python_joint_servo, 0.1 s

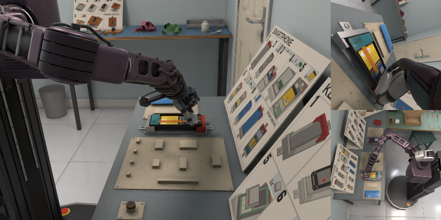R joints 90 42 -112 107 74 -24 -29, 510 -38 850, 47 2 -88, -5 100 0, 44, tips 13 1 104, 12 78 106, 5 37 56, -8 35 50, -18 34 46. Torso joints 611. Base. Camera 547 -835 1234, -13 90 -41, 99 12 -4
arm.servo_j([1.574, 0.725, -1.962, 1.861, 1.286, -0.417, -0.510])
arm.gripper.move(0.044)
arm.move_thumb(0.013, 0.001, 0.104)
arm.move_index(0.012, 0.078, 0.106)
arm.move_middle(0.005, 0.037, 0.056)
arm.move_ring(-0.008, 0.035, 0.050)
arm.move_little(-0.018, 0.034, 0.046)
torso.move(0.611)
base.move(0.000, 0.000, 0.000)

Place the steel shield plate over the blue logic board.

arm.servo_j([1.530, 0.682, -1.915, 1.890, 1.132, -0.464, -0.347])
arm.gripper.move(0.028)
arm.move_thumb(0.013, 0.008, 0.105)
arm.move_index(0.013, 0.071, 0.106)
arm.move_middle(0.005, 0.038, 0.056)
arm.move_little(-0.018, 0.034, 0.045)
